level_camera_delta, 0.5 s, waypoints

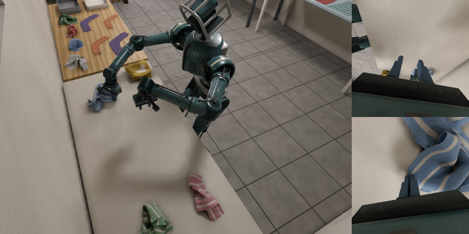R -399 1005 989, -7 100 -2, -86 -5 51, 2. L -153 804 741, -15 94 31, -90 0 -44, 38. Base. Camera 1879, 1 77 64, 100 -1 0

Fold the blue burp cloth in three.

R500489502501506499498 L500500500501500501500 B500500500
